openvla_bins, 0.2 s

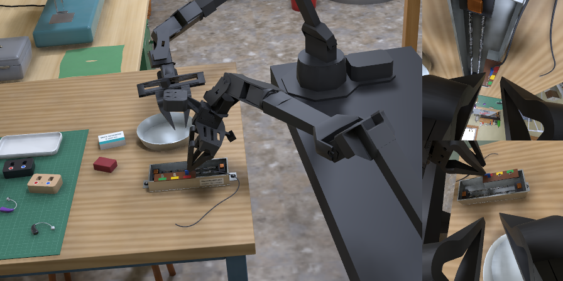R -70 -37 1554, 21 97 -10, -98 20 -9, 23. L -44 46 1455, -44 77 47, 2 53 -85, 23. Camera 899, -9 -83 -55

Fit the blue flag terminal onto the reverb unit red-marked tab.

125 117 131 128 129 128 89 137 113 115 129 128 129 90
